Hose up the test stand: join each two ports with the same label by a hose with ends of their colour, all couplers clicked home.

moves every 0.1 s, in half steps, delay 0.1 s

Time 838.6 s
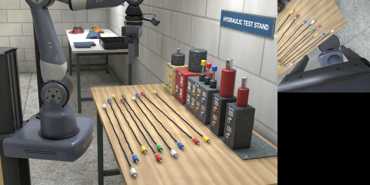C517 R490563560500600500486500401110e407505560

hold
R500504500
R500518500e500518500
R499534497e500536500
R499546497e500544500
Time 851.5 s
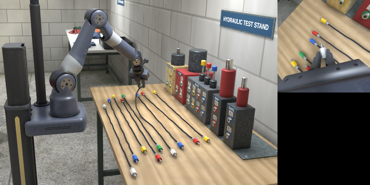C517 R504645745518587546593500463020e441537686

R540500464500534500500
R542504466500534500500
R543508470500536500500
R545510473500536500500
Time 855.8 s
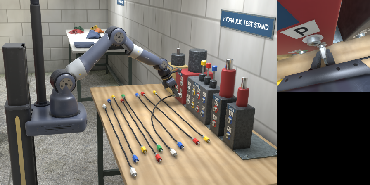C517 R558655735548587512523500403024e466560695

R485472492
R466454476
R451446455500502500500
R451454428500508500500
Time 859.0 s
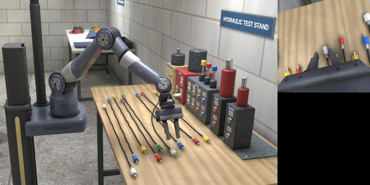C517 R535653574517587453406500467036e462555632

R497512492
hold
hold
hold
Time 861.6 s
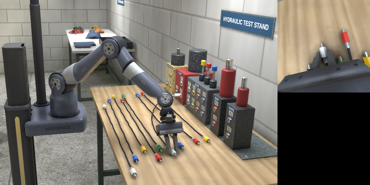C517 R535668573515587452404501471021e468564629

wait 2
R498486502
R498470504
R500440516500494500500
R500420534498488500500
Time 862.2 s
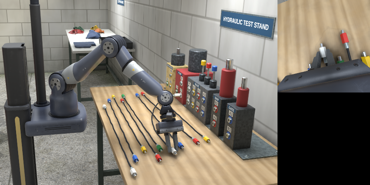C517 R535665573515587453404500471020e467562629

R499424562498478500500
R499442584500470502500
R498460596500466502500
R497474602500466500500
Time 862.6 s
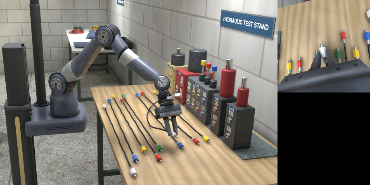C517 R535650586522586455410500456020e460550638

R495484606502466500500
R493488606502466500500
R493490606502466500500
R493492606500466500500
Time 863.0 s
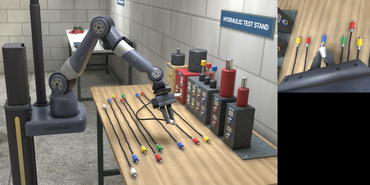C517 R535646609533586462425500434020e453542648

R491496608500466500500
R491496608502466500500
R493498608502466500500
R493500608500466500500
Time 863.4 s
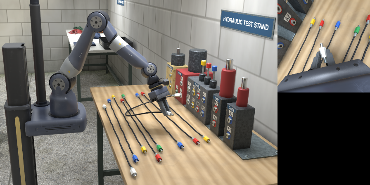C517 R533645633541586472444500417020e447537656

R494500610500466500500
R495500608502466500500
R497502606502466500500
R497506608502466500500
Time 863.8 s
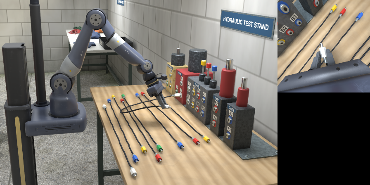C517 R532645656547587483467499405020e445535664

R499508606500466500500
R504510609500466500500
R513514606502466500500
R521522601502466500500
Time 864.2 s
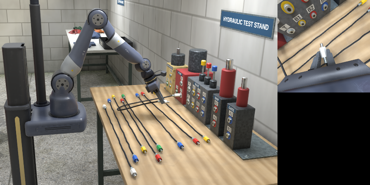C517 R532647680550587496493499400020e445536671

R539526591502466498500
R552528574500470498500
R559524551500478500500
R559516530502488500500
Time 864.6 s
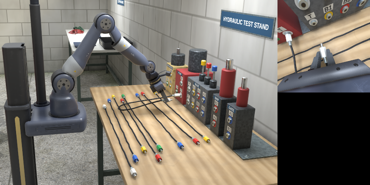C517 R540652701549587508518499402020e454543678

R549508515
R535504508
R520500502
R508498499
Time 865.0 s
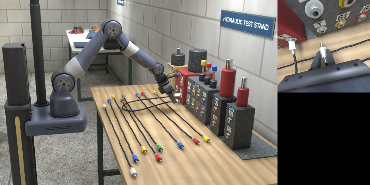C517 R551655706548587512523500403020e462550680

R500496498
hold
hold
R498498500
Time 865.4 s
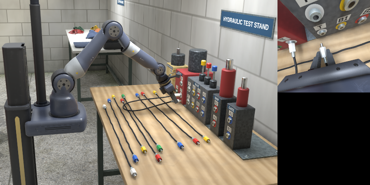C517 R552655706549587512523500403020e462551680

hold
hold
R498498498
R498498496
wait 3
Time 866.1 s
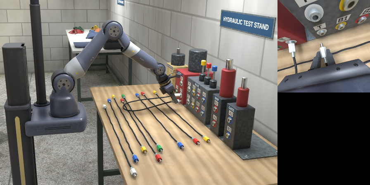C517 R553655706549587512523500403020e462551680

R505498494
R513498489498500500500
R519498488
R521498490500500502500
R521498494
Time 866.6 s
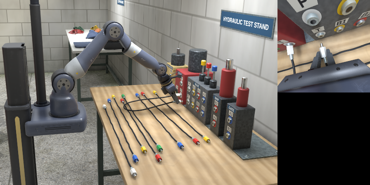C517 R555655704549587511523499403020e464552680

R518500498
R518498502
R522498504
R525496507500500498500
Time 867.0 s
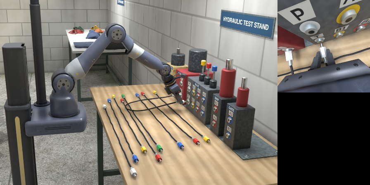C517 R560655704548587511523500403020e467555679

R528496505500500496500
R530498505
R530496505
R530496505501500494500
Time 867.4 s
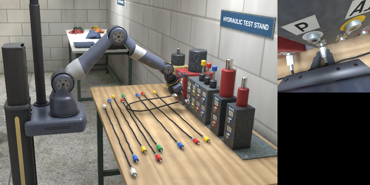C517 R564655705547587511524500403020e469558680

hold
R526496505503502492500
R522496502
R508498499503500494500
R494498495500500496500
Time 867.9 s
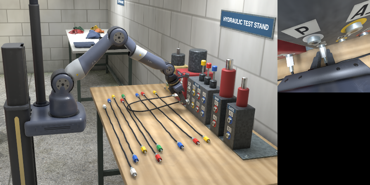C517 R564655705547588511524500403020e469558680

R490498495500502498500
hold
hold
R494498497500500500516
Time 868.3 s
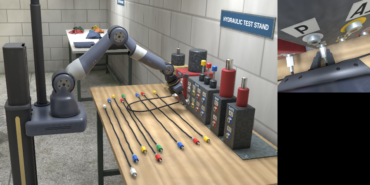C517 R564655705548587512523500403020e469557680

R496498498
R496490500
R490480499
R476464497
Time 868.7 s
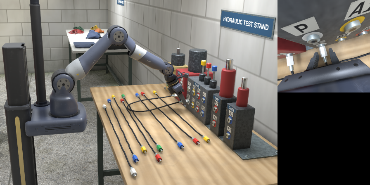C517 R564655705548587512523500403036e468557680

R462454498500498500500
R451456511500490500500
R447466527500482500500
R449476543500472500500
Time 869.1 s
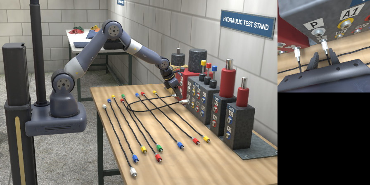C517 R556646706548587513527500404036e461549679

R454486555500466500500
R461492562500464500500
R465494567500462500500
R468496569500462500500
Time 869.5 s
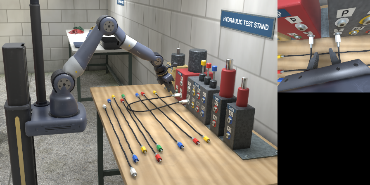C517 R546643718544587524549500413036e455545681

R472498569500464500500
R476500570500464500500
R476500570500464500500
R478498570502464500500
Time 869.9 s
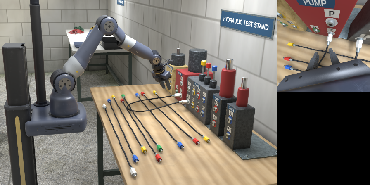C517 R540643733535587535571499430036e455546685

R478500570502462500500
R478502570500462500500
R478504570500464500500
R478504570502464500500
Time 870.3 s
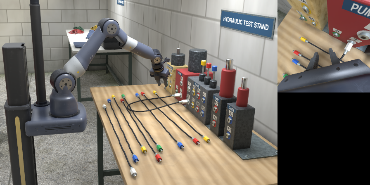C517 R536643749524587543588499453036e457550691

R478506570502464500500
R481510568500462500500
R481512568500462500500
R481516566502464500500
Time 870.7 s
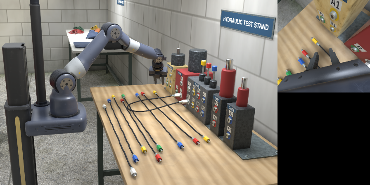C517 R531645765510587548598499480036e461557698

R481520562502464500500
R484526557500464500500
R485530549500464500500
R488532533502470500500
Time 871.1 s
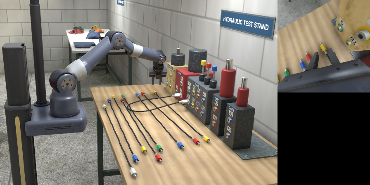C517 R528650780496587549600500508036e465569706

R492530517502476500500
R495518506
R498506500
R498502498500500500500
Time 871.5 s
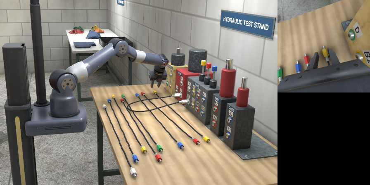C517 R526656785487587548597500525036e469578710

hold
hold
hold
hold
hold
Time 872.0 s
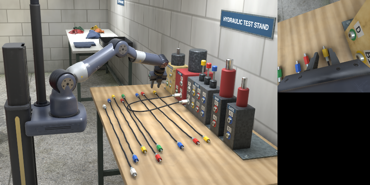C517 R526657785487587548597500526036e469579710

R500496496
hold
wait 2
R498512498500498498497
R500530498
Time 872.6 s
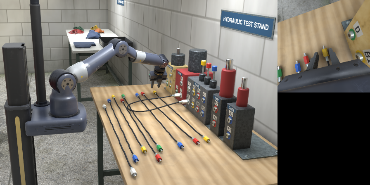C517 R526657785487587548597500526035e469579710

R500542498500498500500
R500542496502498500500
R498530496502498500500
R498514498500498500500
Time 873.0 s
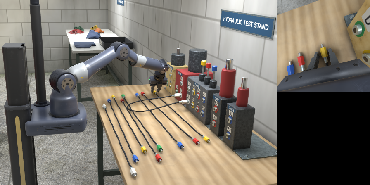C517 R527666784487586548596500527033e470583711

R498504498
R498500498
R498498498500500500467
hold
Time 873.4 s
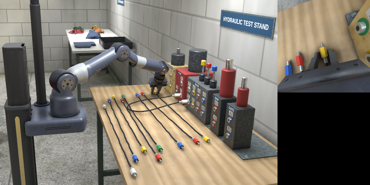C517 R527667784486587548596500528033e471585711

hold
hold
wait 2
R500492498
R498486498
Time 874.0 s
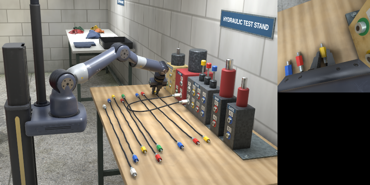C517 R527667785486587548596500528020e471585711

R496472498500506500500
R494460499500514500500
R490456499500524500500
R486458497500532500500
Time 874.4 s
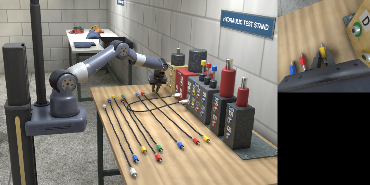C517 R526662785489587549597500523020e469580710

R482458496500536500500
R478460496500536500500
R475466493500536500500
R471470493500536500500
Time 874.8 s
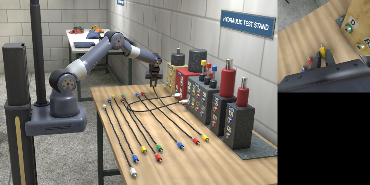C517 R523654784502587550600500497020e462566709

R467474492500536500500
R467476492500536500500
R465478490500536500500
R463480488500536500500
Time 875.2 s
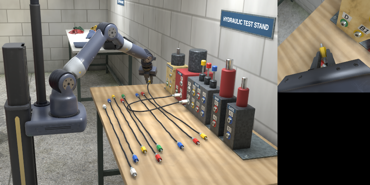C517 R516648783516587548595500469020e452555707

R461482486500536500500
R467486484500536500500
R494502485500536500500
R519516488500536500500
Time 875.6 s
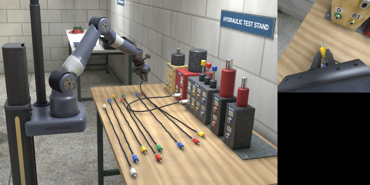C517 R508645780528587541583499445020e443547706

R535522492500538502500
R538522498500538500500
R540520500500538500500
R540518502502538500500
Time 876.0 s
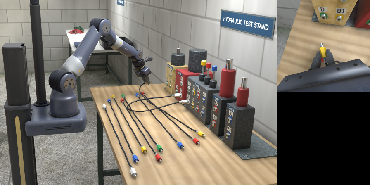C517 R515650779538587532565499424020e445551710

R540514502502536500500
R540512502500536500500
R540510502500536500500
R538508502500534498500
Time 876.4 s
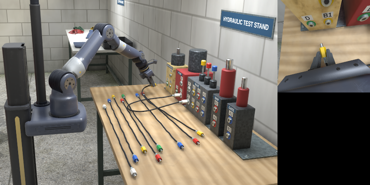C517 R524653780545587520541499409020e449559715

R534504502500522498500
R528500503500512500500
R520498502
R514500501
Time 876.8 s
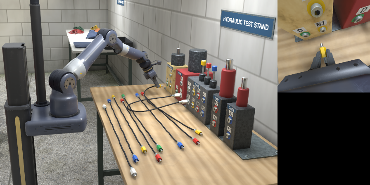C517 R532655781549587511524499403020e453567719

hold
R502498498
hold
hold
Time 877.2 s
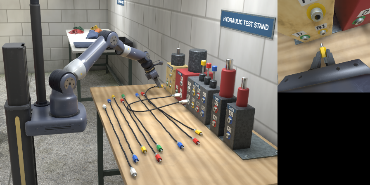C517 R534655782549587511523499403020e454569719

hold
R507496493502500500500
R515496488
R520494484502500500500
R522496486
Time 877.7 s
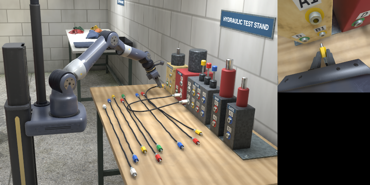C517 R536655781549587512523500403020e455569718

R521496492
R518496498
R518498500
R522498502
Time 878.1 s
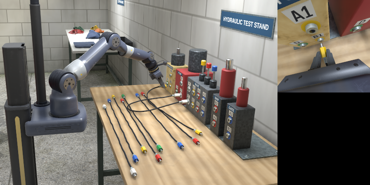C517 R541655779548587512523500403020e457571718

R526496505
R528496505500500498500
R530496505502500496500
R534494506503500494500
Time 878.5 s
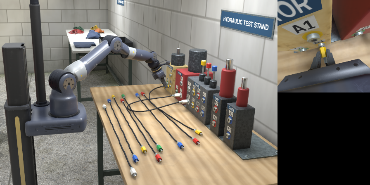C517 R545655780547587511523500403020e460576719

R532494505503500492500
R528494505
hold
R526494505
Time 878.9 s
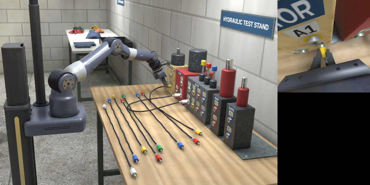C517 R546655781547587511523500403020e461578719

R510494501505500494500
R496496498502500496500
R494496495
hold
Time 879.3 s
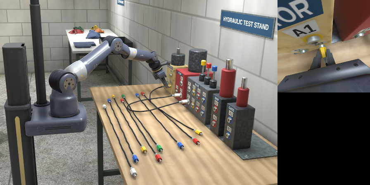C517 R546655781548587512523500403020e460576719

hold
R498496496500500500516
R498494498
R492484497
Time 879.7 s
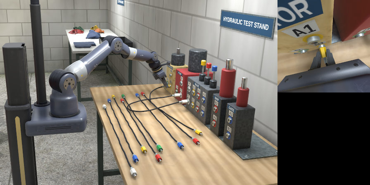C517 R546655780548587512524500403025e460576718

R485472492
R469454471
R458444445500502500500
R466454418500508500500
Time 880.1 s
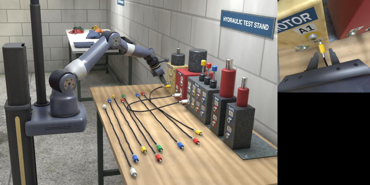C517 R541648776548587512523500403036e457569716

R483474398500516500500
R498488387500522500500
R506492386500526500500
R512494385500528500500
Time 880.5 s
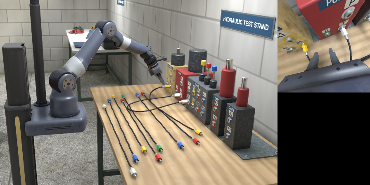C517 R539643754550587506511501401036e452553705

R516496385500528500500
R520498386500528500500
R520498386500528500500
R522498390498528500500
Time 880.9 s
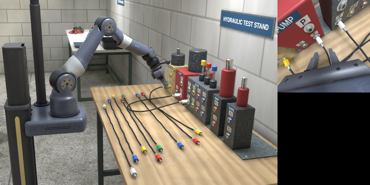C517 R543642729550587496489501401036e452548695

R522498388498530500500
R522500390500528500500
R524500390500528500500
R526500388500528500500
